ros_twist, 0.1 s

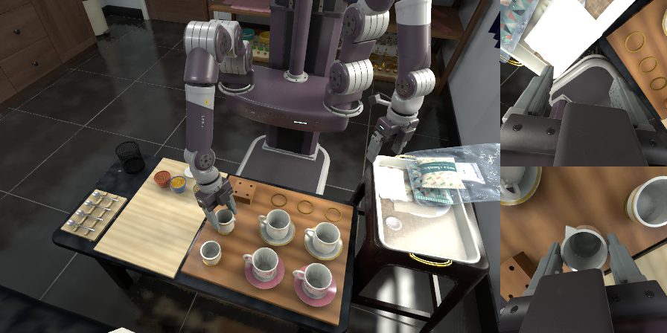R 496 -67 71, 11 28 -95, 93 -37 0, 61. L 231 333 223, 0 0 -100, 65 -76 0, 78. Base. Camera 937 179 822, -64 -23 -73, -33 94 -1

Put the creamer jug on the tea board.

right_twist: {linear: {x: 0.000, y: 0.000, z: 0.000}, angular: {x: 0.00, y: 0.00, z: 0.00}}
right_gripper: {position: 0.079}
left_twist: {linear: {x: 0.000, y: 0.000, z: 0.000}, angular: {x: 0.00, y: 0.00, z: 0.00}}
left_gripper: {position: 0.078}
cmd_vel: {linear: {x: 0.000, y: 0.000}, angular: {z: 0.00}}
